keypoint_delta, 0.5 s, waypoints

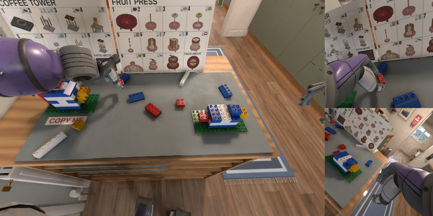R 406 274 185, 0 100 0, -23 0 97, 40, tips 15 19 124, 23 74 125, 6 75 125, -10 40 66. L -179 372 389, 28 95 12, 40 0 -92, 13, tips 15 -28 124, 15 -69 125, 7 -44 63, -10 -43 56. Base. Head 15 55. Camera 435, 0 82 57, 100 0 0

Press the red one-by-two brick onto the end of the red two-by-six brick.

R500500500501499496499499504t500500500i500500500m500500500r500500500 L469517465557450584559450556t502478493i503522493m500500500r500500500 B500500500
